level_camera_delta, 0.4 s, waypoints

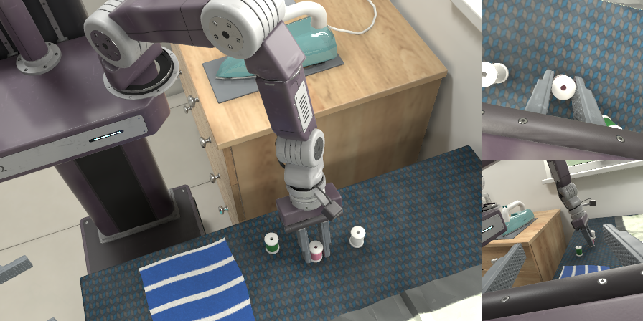R -373 680 269, 82 8 56, 57 -4 -82, 110. L 50 928 434, 9 95 -29, -96 0 -28, 27. Camera 954, -9 81 58, 99 10 0

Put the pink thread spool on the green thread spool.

R500500500500500500500 L467440516500515500496
